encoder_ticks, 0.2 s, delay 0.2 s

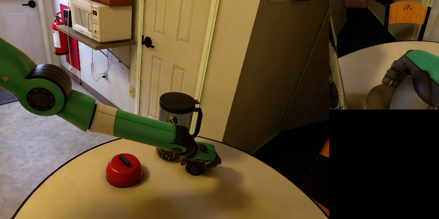R joints 36 45 26 33 -36 -11, 780 -368 791, 26 33 -91, 79 -61 0, 80, tips 21 8 154, 30 109 155, 6 108 155. Camera 147 -730 1423, 65 57 -50, 70 -71 9
2461,2558,2347,2426,1641,1923,80,21,8,154,30,109,155,6,108,155

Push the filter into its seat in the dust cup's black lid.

2461,2565,2330,2434,1649,1914,68,21,15,154,30,101,155,6,100,155
